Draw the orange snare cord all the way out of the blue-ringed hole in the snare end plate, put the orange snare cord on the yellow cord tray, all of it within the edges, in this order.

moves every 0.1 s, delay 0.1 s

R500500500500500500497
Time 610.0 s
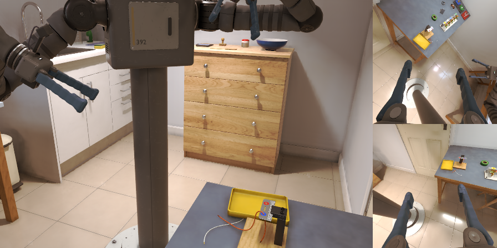C520 R442554436583556502507492401124e347560495 L535512477482578439408464481124e612505544

R504501498500501500500
R510502496500503500489
R523505490501507501500
R537508484502511502490
R549511478502514502500e532516477
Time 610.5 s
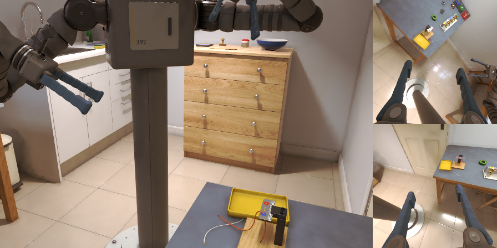C520 R446555434582556498503493400108e349561494 L535512477482578439408464481124e612505544

R555513475502516502491e539519475
R557514474502517502500e544520475
R557515473502518502490e547518475
R557515473502518502500e549516476
R557516473502518502491e552515478
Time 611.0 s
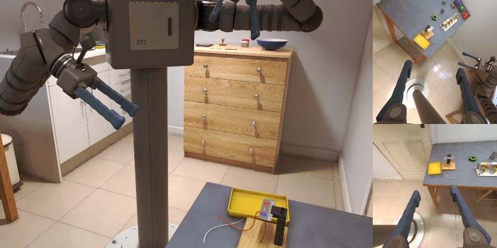C520 R472561422577560480478497403085e368569480 L535512477483578439408465481124e612505544

R557517473502518502500e552511478
R557518472502518502491e546502475
R556519472502519502500e539492471
R555521472502519503491e536485468
R555522473502518502500e530471461
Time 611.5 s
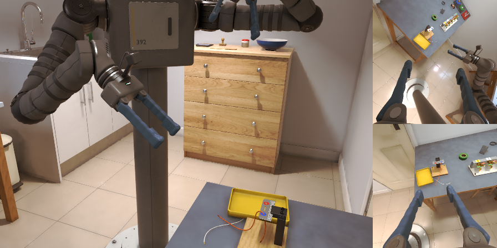C520 R495569410568564463453499412058e387569469 L535512477483578439408465481124e612505544

R554524473503517502491e524451450
R552526472503517502500e524432443
R549529471503518502497e533424445
R544531470502517503500e544430456
R539533470502517502500e553446470
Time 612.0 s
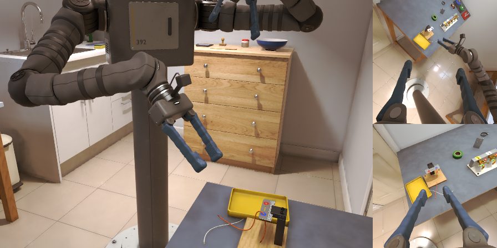C520 R518581398554568450432500426046e401544447 L535512477483578439408465481124e612505544

R533532472502514502500e553466484
R527531476502512502500e547484495
R519525481501508501500e536496500
R512519487501505501500
R506512493
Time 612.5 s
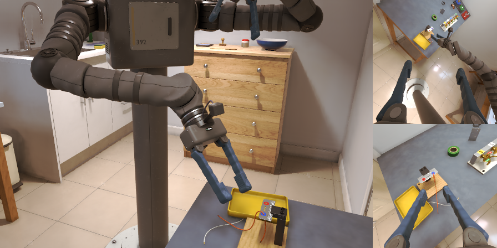C520 R528592388545570444422500438046e417535443 L535512477483578439408465481124e612505544

R503506497
R501503499500501500500
hold
hold
R500501500500500500496
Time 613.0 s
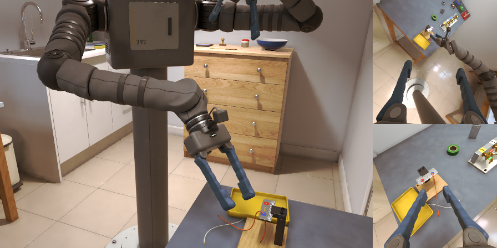C520 R529594387544570443421500439046e421536444 L535512477482578439409464481124e612505544

R502505497
R505509493500500500489
R509516488
R512520485500500500495
R512522484
R512520485e521505506
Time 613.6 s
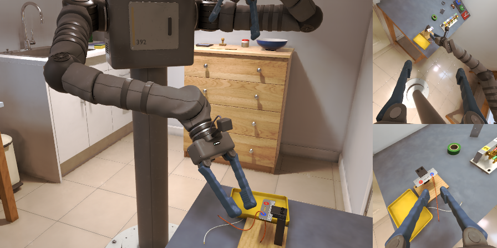C520 R532599383543570444421500439030e427539446 L535512477482578439408464481124e612505544

R509516489e517502505
R506510492
R503505496
hold
hold
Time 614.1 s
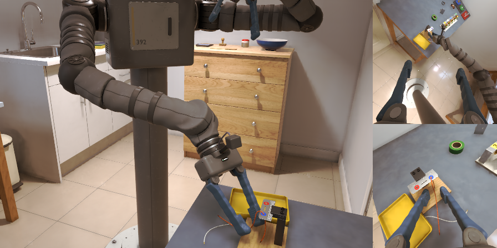C520 R535605379543570444421500439030e432540447 L535512477482578439408464481124e612505544

R500500500500500500470
hold
hold
hold
hold
hold
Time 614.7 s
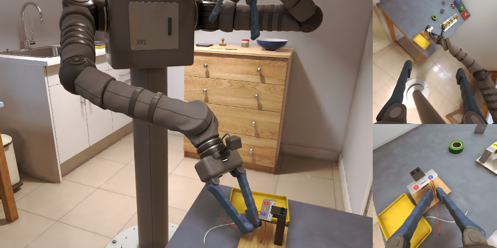C520 R535605379543570444421500439000e432540447 L535512477482578439409464481124e612505544

hold
hold
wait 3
R500500501
R498498503
R495496506
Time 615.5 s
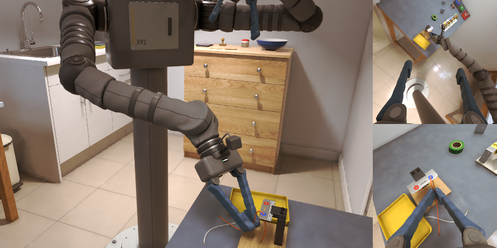C520 R535605379543570444421500439000e432540447 L535512477482578439409464481124e612505544

R490491512
R487485516
R486478517500499500500
R488473514
R495469505
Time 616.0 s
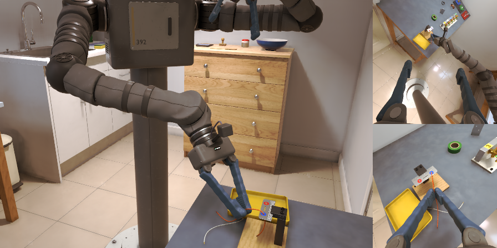C520 R531599384544570444421500439000e425538445 L535512477482578439409464481124e612505544

R503466497
R508465490500500500500
R510464489
R507461491
R504458495
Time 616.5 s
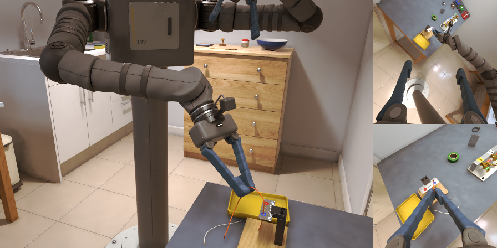C520 R533583382544570444421500439000e424529442 L535512477482578439409464481124e612505544

R501455498
R500455500
R500457499
R500462500e499474495
R500471500
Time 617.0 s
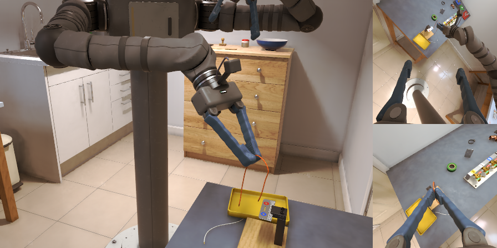C520 R533566382544570444421500439000e424521440 L535512477482578439409464481124e612505544

R500481500
R500490500
hold
hold
hold
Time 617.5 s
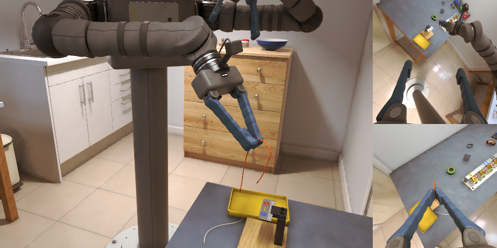C520 R533559382544570444421500439000e423515439 L535512477482578439409464481124e612505544

hold
hold
hold
hold
hold
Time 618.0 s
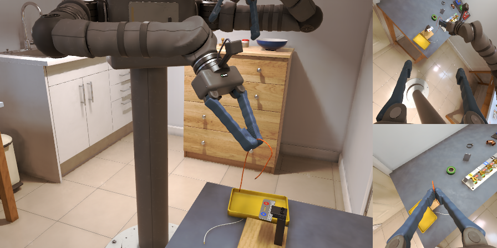C520 R533559382544570444421500439000e423515439 L535512477482578439409464481124e612505544

hold
hold
hold
hold
hold
